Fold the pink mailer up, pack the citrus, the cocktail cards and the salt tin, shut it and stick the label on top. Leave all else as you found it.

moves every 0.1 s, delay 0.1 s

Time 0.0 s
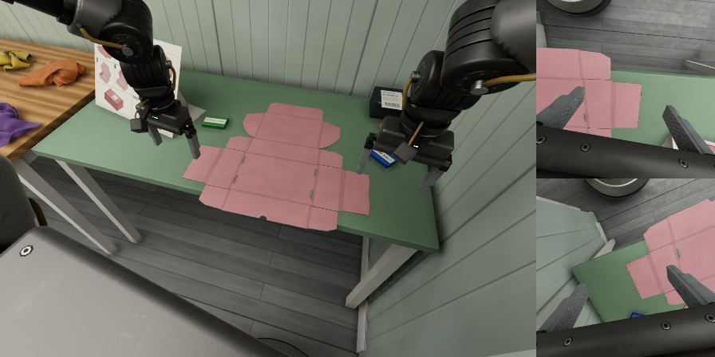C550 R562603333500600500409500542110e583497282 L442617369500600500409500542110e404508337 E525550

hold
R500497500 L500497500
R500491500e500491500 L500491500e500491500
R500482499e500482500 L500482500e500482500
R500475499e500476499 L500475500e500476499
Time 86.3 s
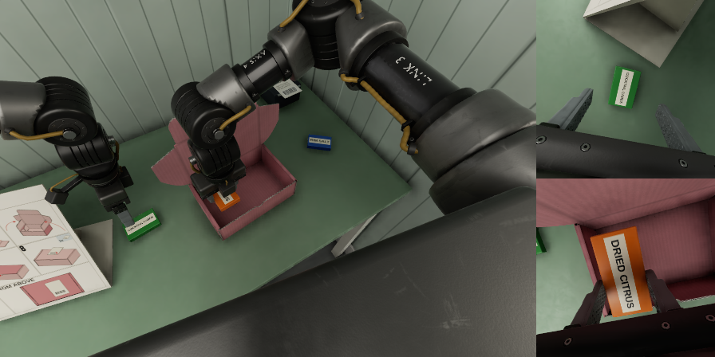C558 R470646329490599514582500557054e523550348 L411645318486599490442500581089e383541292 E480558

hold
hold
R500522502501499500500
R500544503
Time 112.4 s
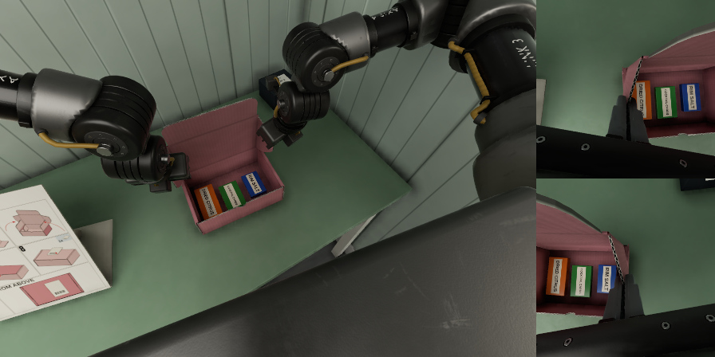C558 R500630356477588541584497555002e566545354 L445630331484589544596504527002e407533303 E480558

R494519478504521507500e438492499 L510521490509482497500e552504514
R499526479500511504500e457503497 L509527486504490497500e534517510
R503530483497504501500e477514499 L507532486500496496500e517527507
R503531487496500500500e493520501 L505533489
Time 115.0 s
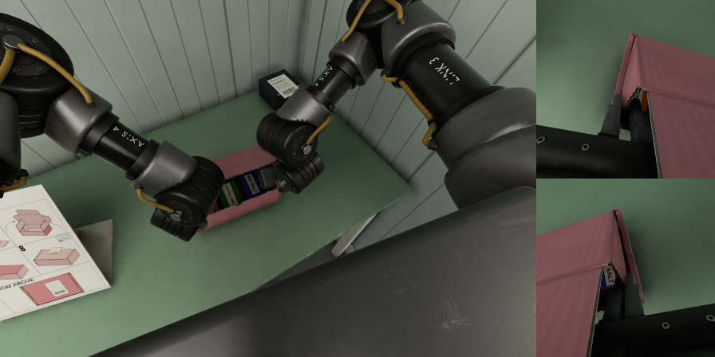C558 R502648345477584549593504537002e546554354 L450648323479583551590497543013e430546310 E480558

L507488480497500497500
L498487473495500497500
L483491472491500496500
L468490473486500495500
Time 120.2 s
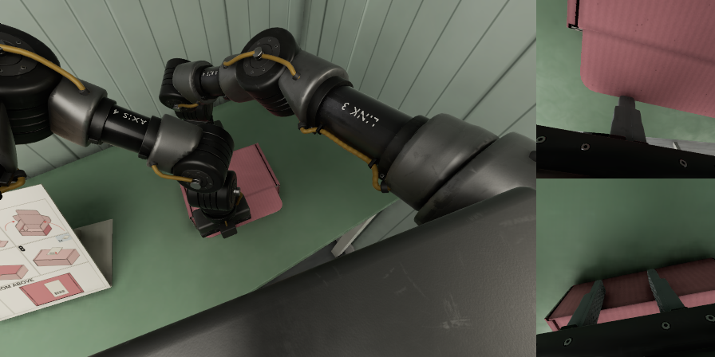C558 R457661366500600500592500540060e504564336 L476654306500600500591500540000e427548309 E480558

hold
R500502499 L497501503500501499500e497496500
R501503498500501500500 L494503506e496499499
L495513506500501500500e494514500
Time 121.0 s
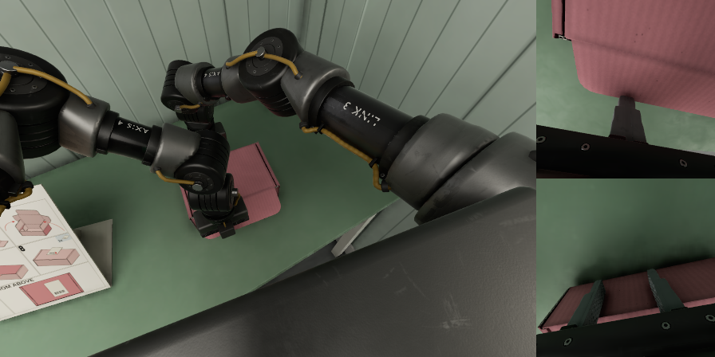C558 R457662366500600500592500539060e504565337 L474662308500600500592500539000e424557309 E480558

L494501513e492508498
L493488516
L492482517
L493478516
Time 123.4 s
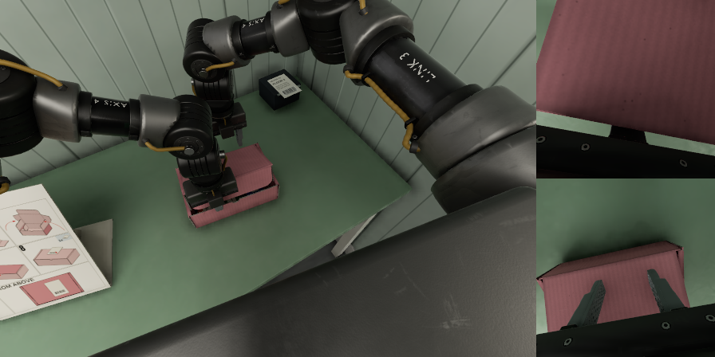C558 R475642363499600501592500539060e531546351 L467654323500600500592500539000e418553309 E480558

R514513486
R507518489 L500504499
R503517493 L503499493
R502514496 L506492485
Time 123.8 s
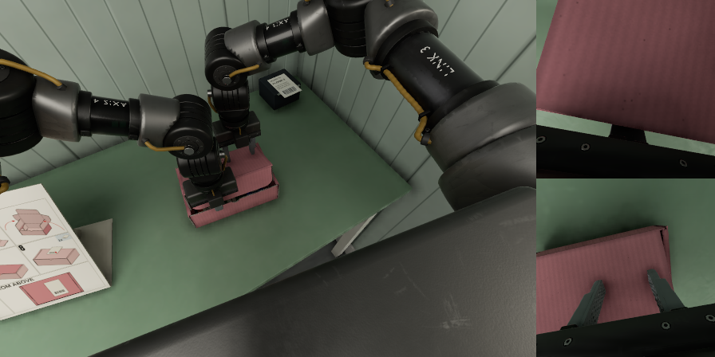C558 R480645358499600500592500539060e535548352 L468653323500600500592500539000e418552308 E480558

R501511498 L505486482
R501509499 L502483481
R501510499 L495484481e492485498
R501510499 L490485482
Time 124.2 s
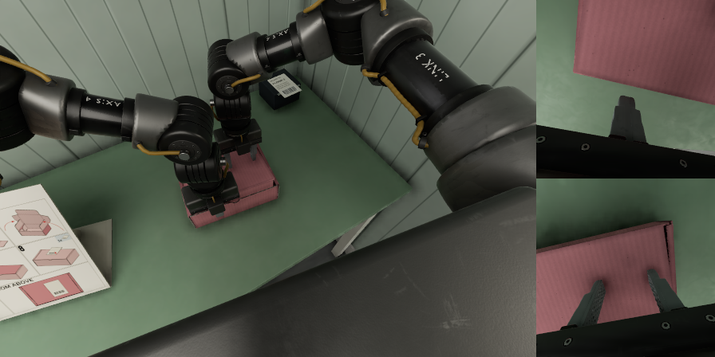C558 R481650357500600500592500539060e534551352 L469649316500600500592500539000e417550308 E480558

R501510500 L487485483
R500509500 L487486485
R500507500 L492490490
hold
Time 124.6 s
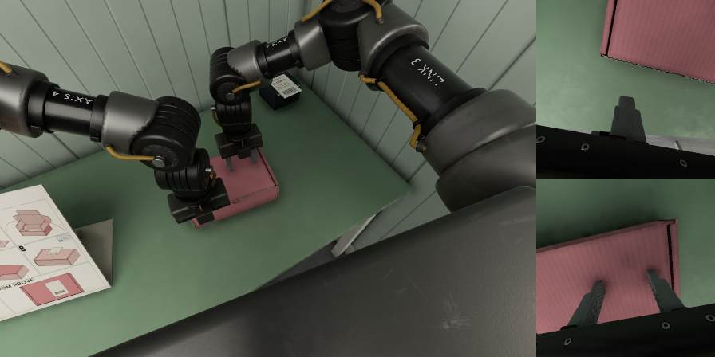C558 R481654356500600500592500539060e534554352 L464642308500600501592500539000e411544306 E480558

hold
hold
hold
R502483503501498499500 L498500501500499500514
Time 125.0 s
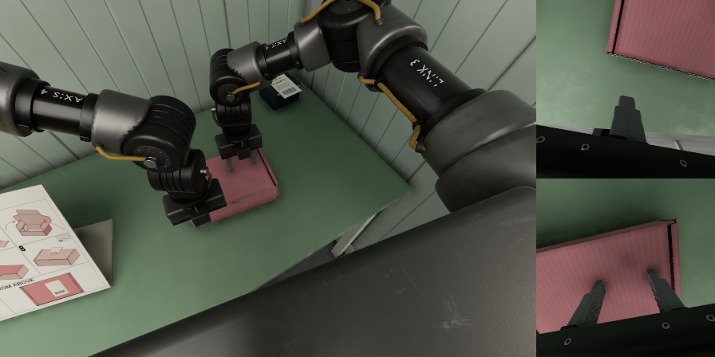C558 R481654356500600500592500539060e534554352 L464642308500600500592500539000e411544306 E480558

R504465507503494499500 L496499503500496500500
R510463520510484497500 L489498508500488500500
R517477530517474495500 L482496513500480500500
R520486539521468493500 L478495516500475500500
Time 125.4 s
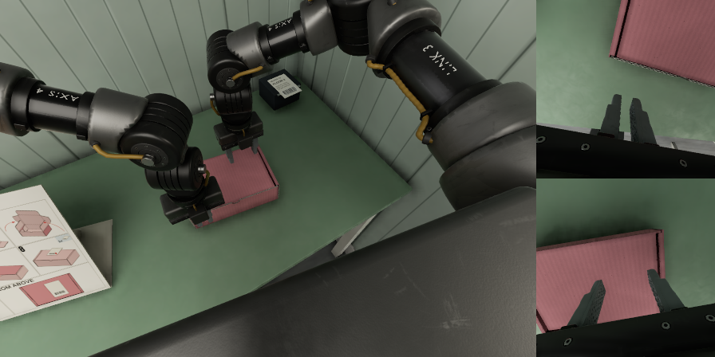C558 R484643362502599510585493552060e536543352 L461641310500600500587500549014e406543305 E480558

R521489542522466493500 L477495518500474500500
R520491542523466493500 L478497518500475500500
R521493541523466493500e529498505 L479497518500475500500
R519495540523466493500e539511507 L480497518500475500500
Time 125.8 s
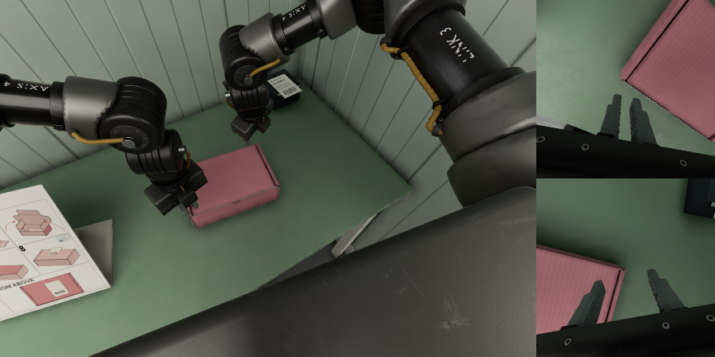C558 R492639376500593538555468577060e541538352 L453640316500600500567500574014e401543302 E480558

R519497540523465493500e554520507 L481498519500475500500
R517500539522465494500e561523505 L483499519500476500500
R518502539522466494500e562518500 L484500520500477501500
R520506539522467494500e556514496 L484501520500477501500
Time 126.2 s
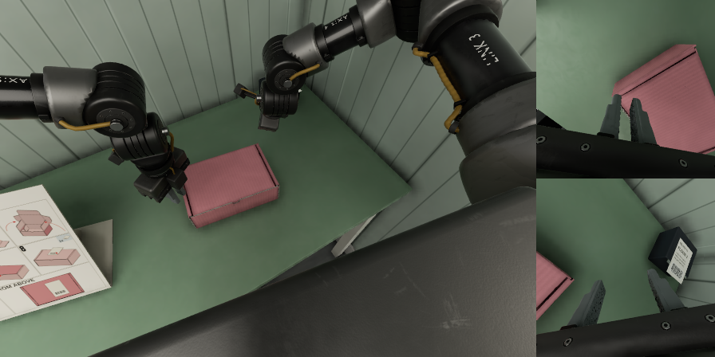C558 R500638395481575563505437577060e566546354 L444639325500600500533500594014e395544300 E480558

R522506539521469495500 L484500520500476500500
R525509537518474496500e544522492 L484501519501477500500e498503499
R526513534513481498500e541533490 L486501517501479500500e498502499
R532519534507489499500e537539488 L488501516500481500500
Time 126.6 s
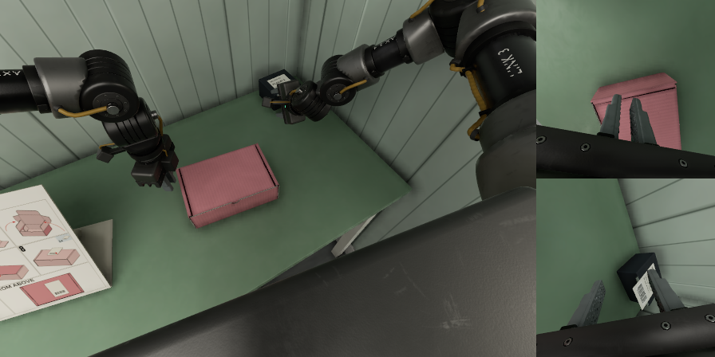C558 R508641408462561569475421556060e579551353 L438640332500600500505500600014e394545300 E480558

R537524533503495500500e525536490 L489501515500483500500
R538523531e513525493 L492500511500488500500
R535521528 L495500506500494500500
R524513519
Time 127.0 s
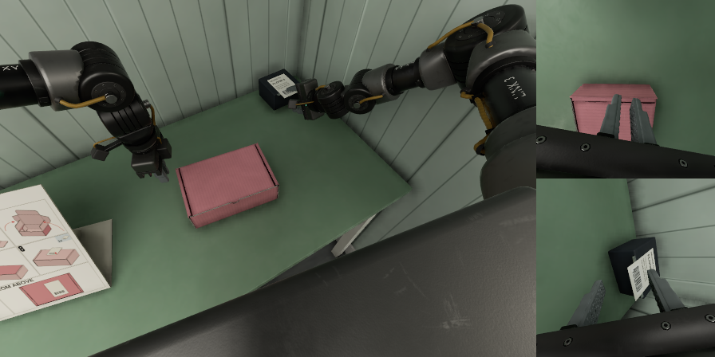C558 R523650423456558569468418548060e590565348 L433640338500600500480500598014e394546299 E480558

R510506507
hold
hold
L500500500
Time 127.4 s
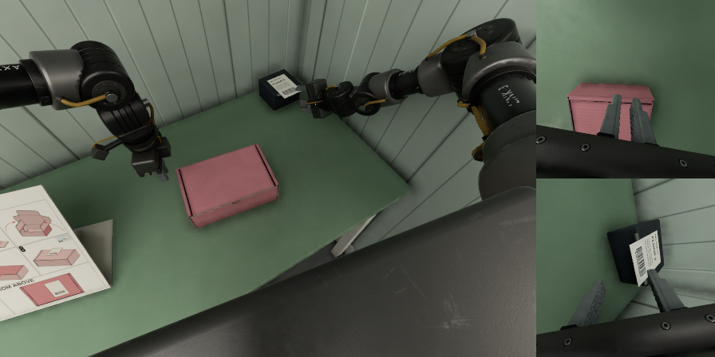C558 R528653427456557569469418548060e590567348 L433640339500600500479500598014e394546300 E480558

R499500501
R494500509 L500500500500499500500
R487500519
R482500525
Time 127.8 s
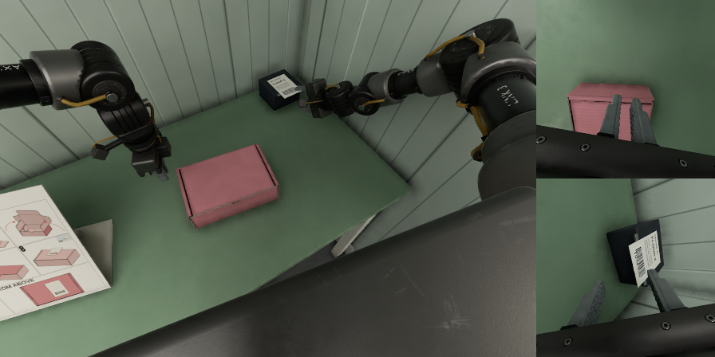C558 R526653429456557569469418548060e586568349 L433640339500600500479500598014e394546300 E480558

R481500526
R487499519
hold
hold
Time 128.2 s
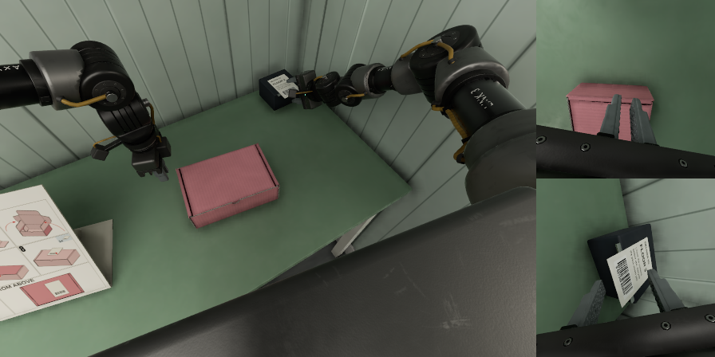C558 R520653438456558569469418548060e578571351 L434640339500600500479500598014e394546299 E480558

hold
hold
R499500500500500500460
R499500500500500500460
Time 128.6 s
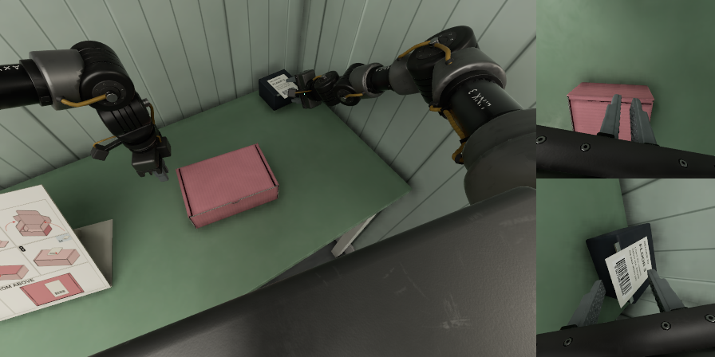C558 R520653438456557569469418548060e578571351 L433640339500600500479500598014e394546300 E480558

R500500500500500500460
R501500500500500500460
R500500499500500500460
hold
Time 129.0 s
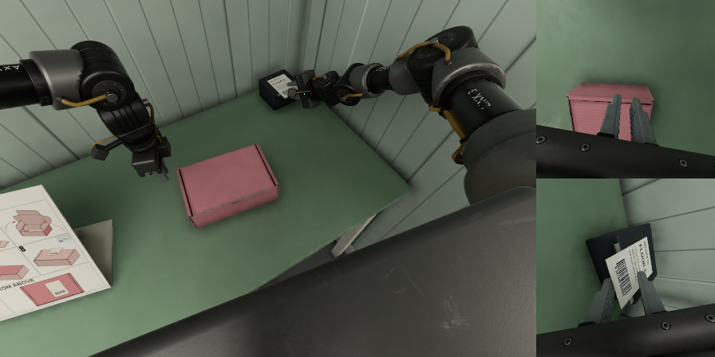C558 R520653438456557569469418548018e578571351 L433640339500600500479500598014e394546300 E480558

R500499500
hold
hold
hold
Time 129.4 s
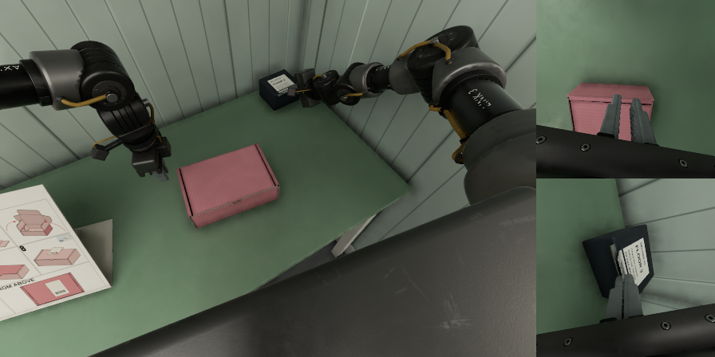C558 R520652438456556570470417547000e578571351 L433640339500600500479500598014e394546300 E480558

hold
R501495500
R500483501
R500465501
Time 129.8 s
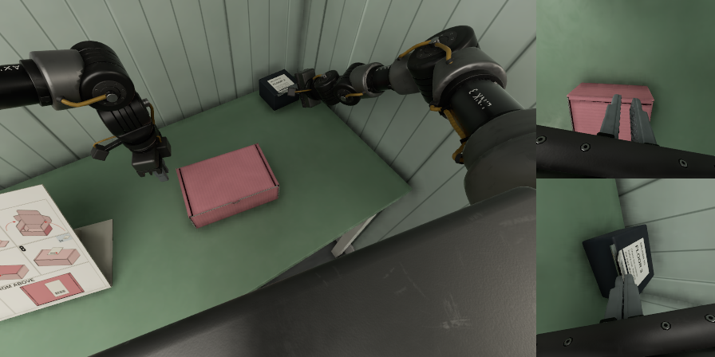C558 R520651438456557569469418548000e579568351 L433640339500600500479500598014e394546299 E480558

R501453500
R500445498
R498445495
R490461479500501500500
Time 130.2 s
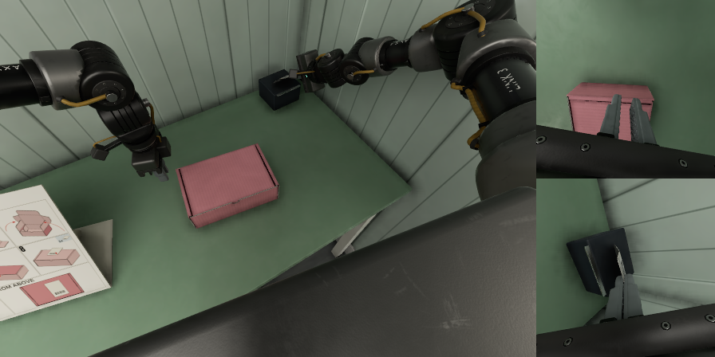C558 R520631438456557569469418548000e586553351 L433640339500600500479500598014e394546300 E480558

R481479461500502500500
R473494446500503500500e504484498
R469499439500503500500
R467503435499503500500
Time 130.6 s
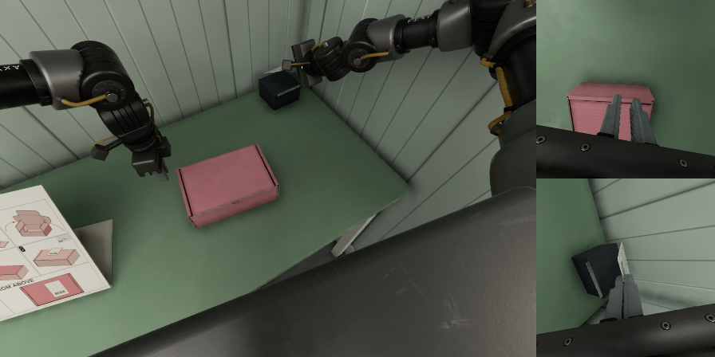C558 R512623421458557571471418549000e588546350 L433640339500600500479500598014e394546300 E480558

R467505434499503500500
R467505435500503500500
R468505436500503500500e471513508
R471504443500503500500e465516508
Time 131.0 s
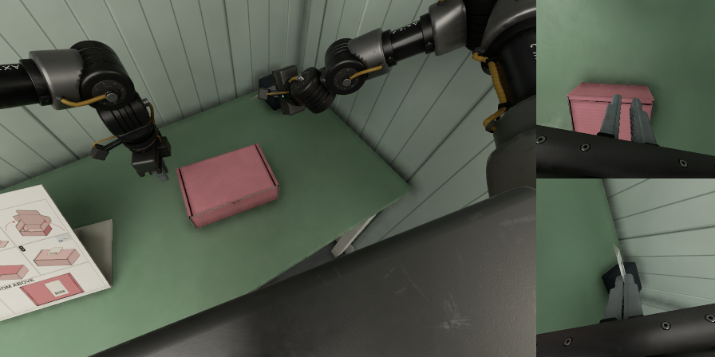C558 R499624395461557572473418550000e580547352 L433640339500600500479500598014e394546300 E480558

R475504451500503500500
R478503459
R485502473500502500500
hold
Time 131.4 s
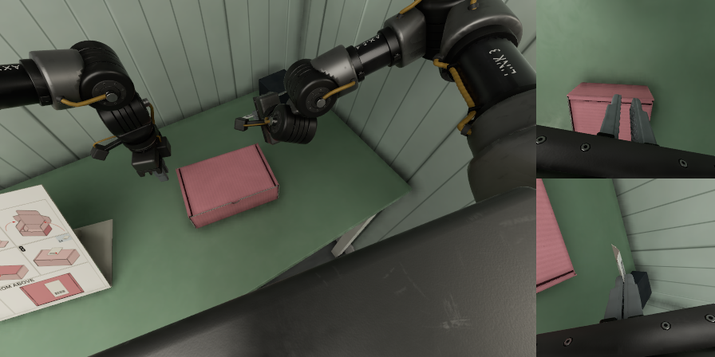C558 R490625376463557573474418551000e564552355 L433640339500600500479500598014e394546300 E480558

hold
R501501501
hold
R498500500 L499500500
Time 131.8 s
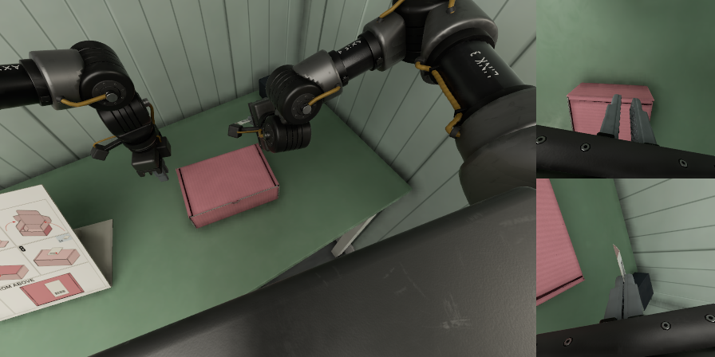C558 R489626375464557574475418551000e562552355 L433640339500600500479500598014e394546300 E480558

R496500500500499500500 L497500500 B499500498
R496500502 L496500501 B498500495
R496500503 L497500502 B496500492
R495499504500499500500 L496499502500499500500 B495500490
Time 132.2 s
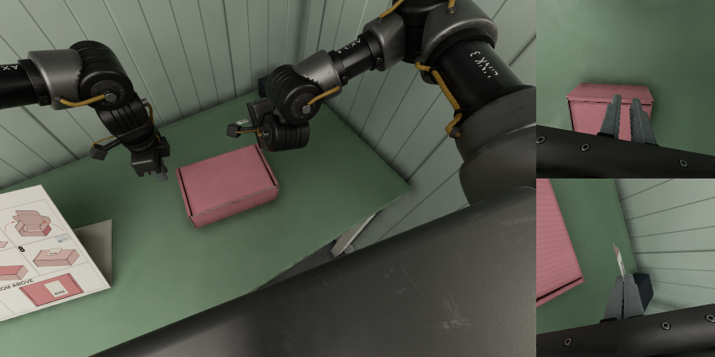C558 R488626375464557574474418551000e563552355 L433640339500600500479500598014e394546299 E480558

R491499504500498500500 L493499502500498500500 B494500487
R488499506500498500500 L489500502500498500500 B493500485
R484500506500498500500 L487500502500498500500 B492500483
R481500506500497500500 L485500501501497500500 B491500481
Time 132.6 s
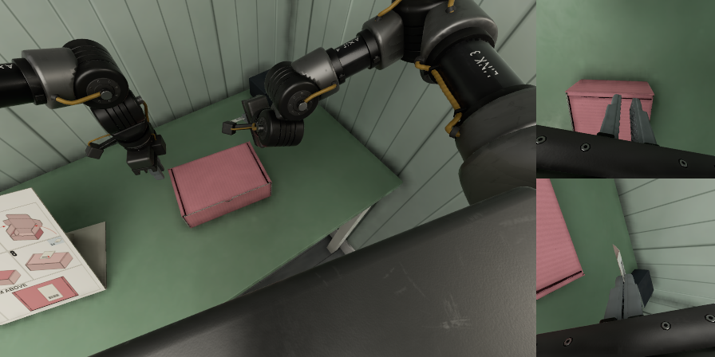C558 R484626378462557573473418551000e562552354 L429640340500600500476500597014e392546299 E480558

R478500506500496500500 L483500501501496500500 B490500479
R477499506500496500500 L482500500500496501500 B489500479
R475499507500496500500 L480499499500496501500 B488500478
R472499506500496501500 L479499499500496500500 B488500477
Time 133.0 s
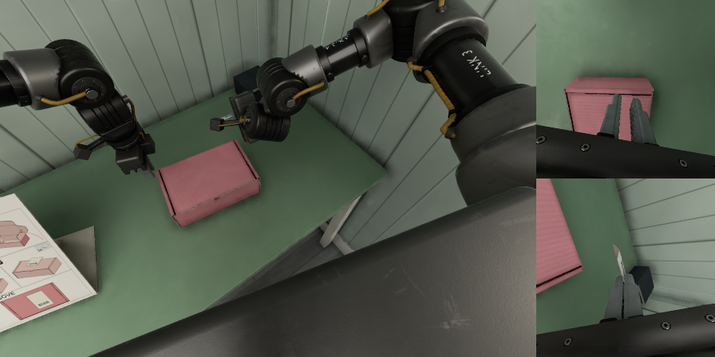C558 R475626381459558571471418549000e557552354 L422640340500600500471500596014e388546296 E480558

R472499506500495501500 L477500498500496500500 B489500476
R470500505500495500500 L477500498500496500500 B488500476
R470500505500495500500 L477500497500495500500 B488500476
R469500503500495500500 L477500496500495500500 B489500477
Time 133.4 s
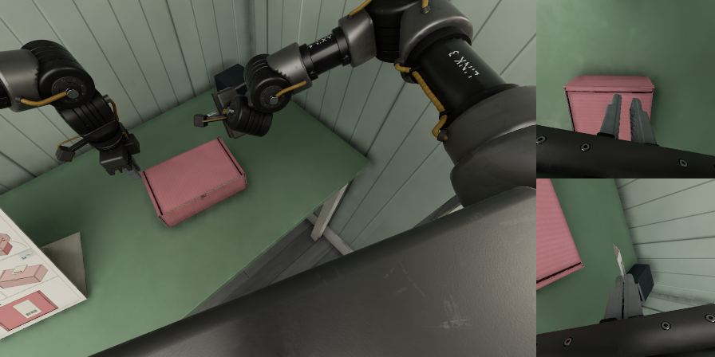C558 R464626383455557568468418548000e551552354 L414640340500600500467500594014e383546293 E480558

R470499502500495500500 L477500494500495500500 B489500478
R469499502500495500500 L477500494500495500500e488498490 B489500479
R471499501500495501500 L478500494500496500500e488496490 B490500480
R472499500500496501500 L479499494500496500500 B491500481
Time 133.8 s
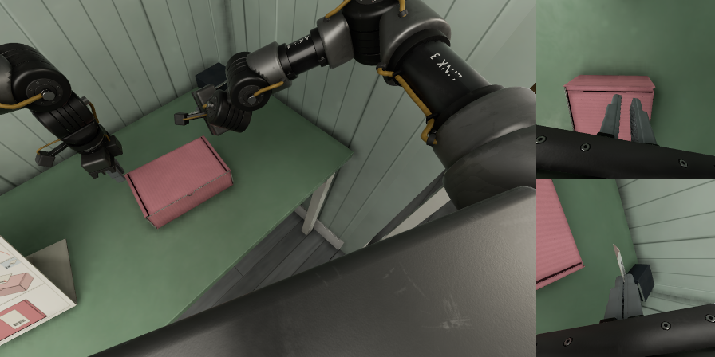C558 R450626384450557565464418545000e541552352 L403640338500600500459500591014e377546289 E480558

R475500500500496500500 L481500493500496500500 B492500484
R475500498500496500500 L482500492500496500500 B493500486
R478500498500496500500 L484500492500496500500 B494500488
R481500497500497500500 L486500493500497500500 B495500491
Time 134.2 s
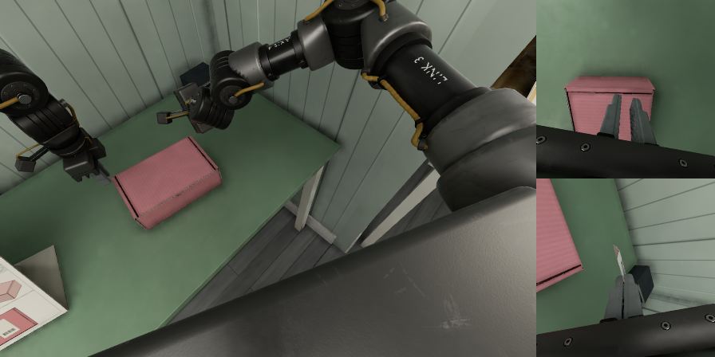C558 R439626384446557562462418543000e533553351 L395640335500600500454500589014e372545284 E480558

R484500497500497500500 L489500494500498500500 B496500494
R487500497 L490500494500498500500 B498500496
R491500497500498500500 L493500494500498500500
R493500497 L495500495
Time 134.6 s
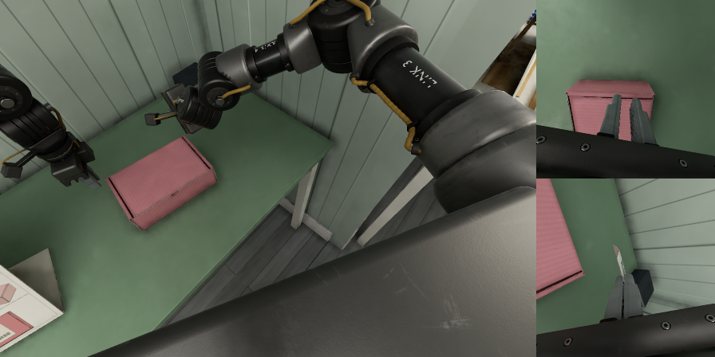C558 R433625383444557560461418542000e529554350 L391639332500600500451500587014e368546281 E480558

R495500498500499500500 L496500496500499500500
R496499498
hold
R500500499
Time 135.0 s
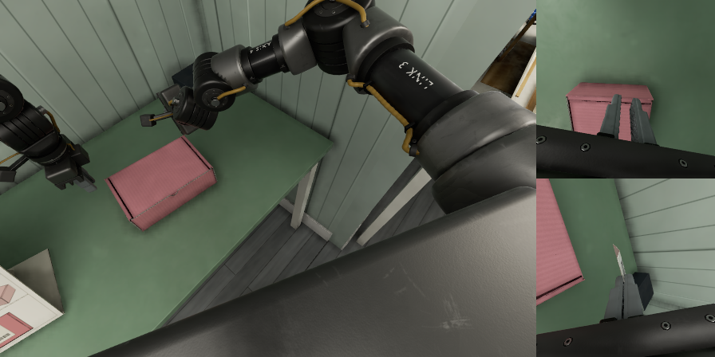C558 R431625382443557559460418541000e528554350 L390639331500600501450500587014e367546280 E480558

hold
hold
hold
R498503470500502500500
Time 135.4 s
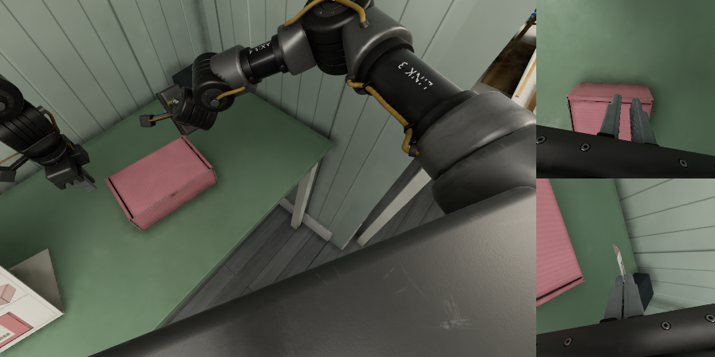C558 R431626382443557559460418541000e528554349 L390639331500600500450500587014e367546279 E480558

R496505441500504500500
R494507425500504500500
R494508432500505500500
R495518452
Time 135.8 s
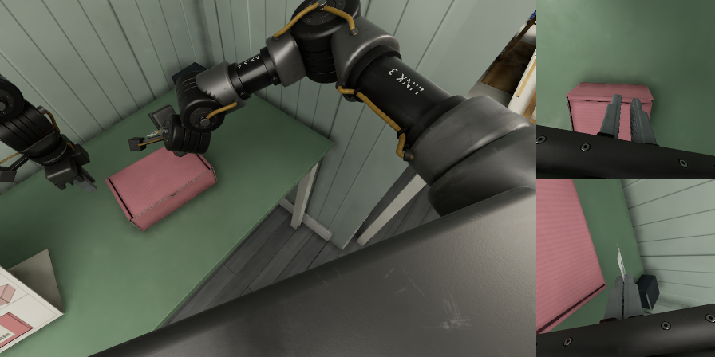C558 R430628360446558561462418543000e518560345 L390639331500600500450500587014e367546280 E480558

R498527475
R504531487
R509528488 L504500504500499500500
R509520489 L514501513500497500500
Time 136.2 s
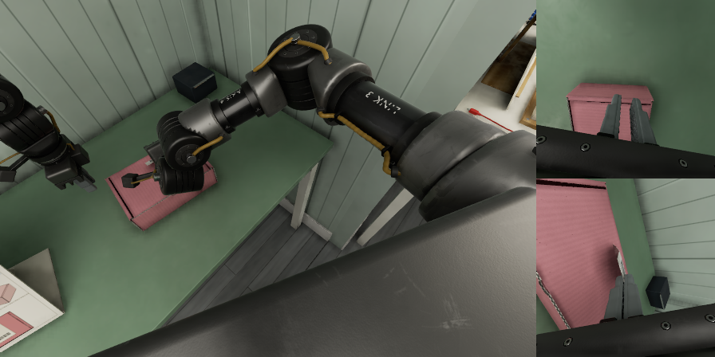C558 R430638349447558562463418544000e514568342 L390640331500600500450500586014e368546280 E480558

R506514493 L525503523500494500500
R503511497 L532504531500492500500
R503511498 L534504535500491500500
R503510498 L536505535500492500500
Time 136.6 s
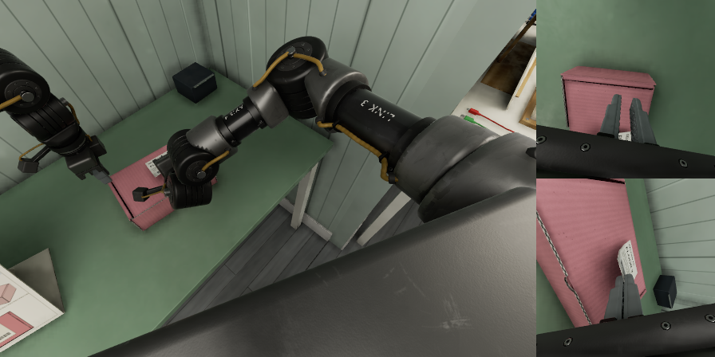C558 R432644347447558562463418544000e514571341 L400641341500600500442500582014e380549291 E480558

R503509497 L535506534500493500500
R502509497 L536509532
R501509498 L534514529501498501500
R501507499 L527521523
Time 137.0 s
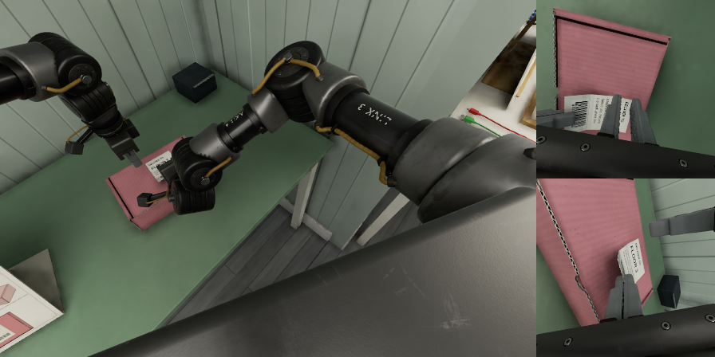C558 R433648346447558562463418544000e514572341 L414644355501600500436501577014e398554302 E480558

R501504499 L518525515502500502500
L508522507
L502515502
L499507500
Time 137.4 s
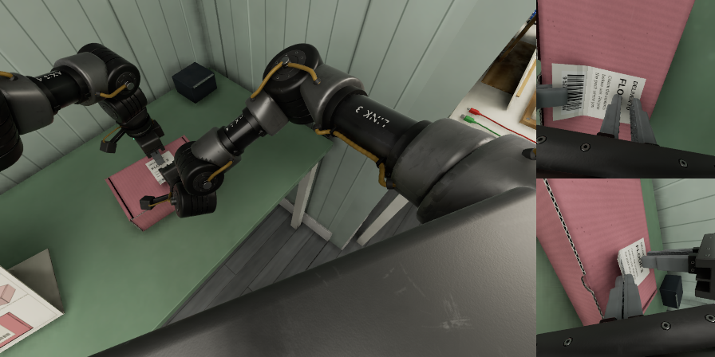C558 R433650345447558562463418544000e513572340 L421653360499600501436498577014e407560305 E480558

hold
hold
R500500499500500500514
hold
